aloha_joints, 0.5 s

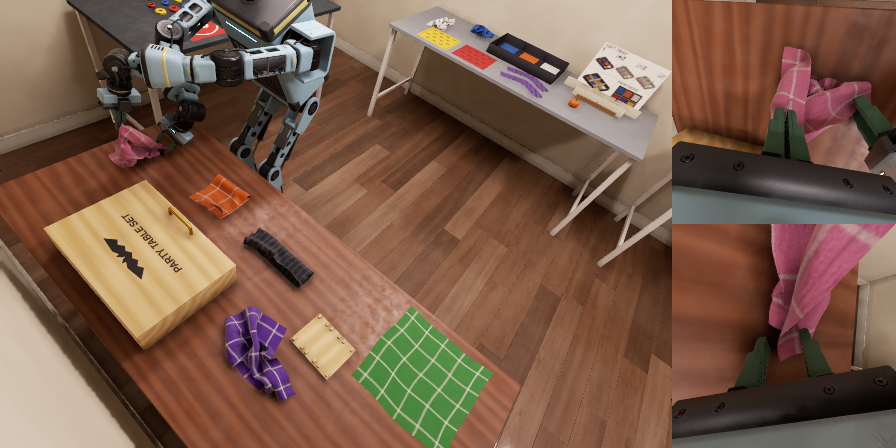R joints 110 -14 -112 59 63 -87 57, 579 40 27, 43 -40 -81, 26 -80 53, 36. L joints 120 -3 -97 39 88 -77 -54, 695 20 158, 25 -1 -97, -96 13 -25, 2. Torso joints 401. Base. Camera 1092 1105 1005, -57 -30 -76, -64 75 19
[2.101, -0.052, -1.692, 0.687, 1.536, -1.344, -0.949, 0.02, 1.923, -0.245, -1.953, 1.023, 1.094, -1.522, 0.992, 0.33, 0.401, 0.000, 0.000, 0.000]

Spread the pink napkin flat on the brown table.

[2.101, -0.052, -1.692, 0.687, 1.536, -1.344, -0.948, 0.00, 1.927, -0.220, -1.951, 1.031, 1.089, -1.512, 0.978, 0.33, 0.401, 0.000, 0.000, 0.000]
